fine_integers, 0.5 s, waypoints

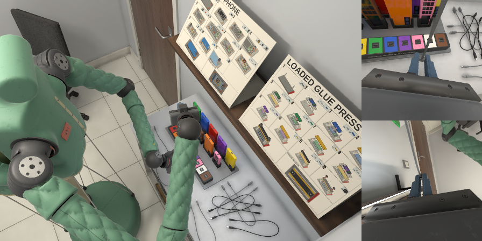R 616 45 576, -8 86 -50, -100 -9 -1, 6. L 620 0 91, 74 9 -67, 10 -99 -3, 15. Base. Camera 578 -699 1625, 3 54 -84, 100 -9 -3
61556,4467,57574,-16702,15196,9559,578,61986,-27,9082,-28032,-1128,-12481,1483,0,0,0

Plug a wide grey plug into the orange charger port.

65017,5990,50259,-20023,9651,6076,0,60868,11649,11232,-27684,-3303,-11905,0,5,-2,0
